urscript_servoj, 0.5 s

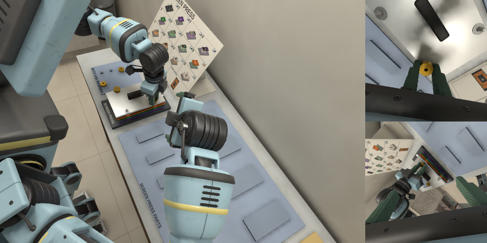R joints 132 71 -80 116 -57 69 90, 458 -225 1100, 20 66 -73, -60 -50 -62, 110. L joints 123 7 -92 82 94 -89 -164, 513 -25 923, 0 0 -100, 86 52 0, 23. Torso joints 381. Base. Camera 219 -501 1631, 39 39 -83, 81 -58 10
servoj([2.3053, 1.2342, -1.3923, 2.0214, -0.9991, 1.2029, 1.5649]) # right
rq_move(1) # right
servoj([2.1408, 0.1241, -1.6013, 1.4226, 1.6405, -1.5568, -2.8708]) # left
rq_move(201) # left
set_torso([0.381])
set_base([0.000, 0.000, 0.0000])

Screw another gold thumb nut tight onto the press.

servoj([2.1388, 0.1247, -1.6013, 1.4224, 1.6379, -1.5560, -2.8160]) # left
rq_move(166) # left
